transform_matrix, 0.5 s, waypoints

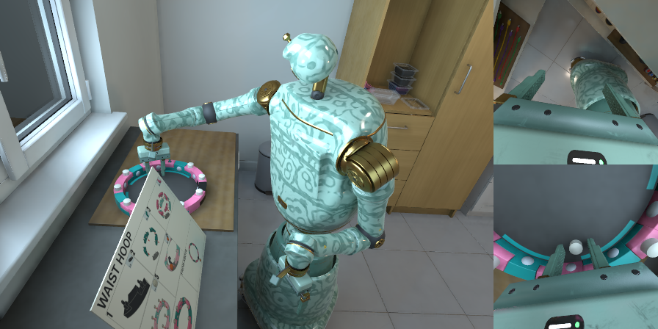R 516 -359 812, 0 1 -100, 100 -1 0, 44. L 254 237 690, 0 0 -100, 0 -100 0, 110. Base. Camera 697 665 1533, -42 -73 -54, -89 45 8
right matrix: 0.012 1.000 0.002 0.516 1.000 -0.012 0.010 -0.359 0.010 0.002 -1.000 0.812; gripper: 0.044
left matrix: 1.000 0.000 -0.005 0.254 0.000 -1.000 0.000 0.237 -0.005 0.000 -1.000 0.690; gripper: 0.110
base: 0.000 0.000 0.000

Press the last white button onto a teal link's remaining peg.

right matrix: 0.013 1.000 0.003 0.516 1.000 -0.013 0.010 -0.360 0.010 0.003 -1.000 0.816; gripper: 0.000
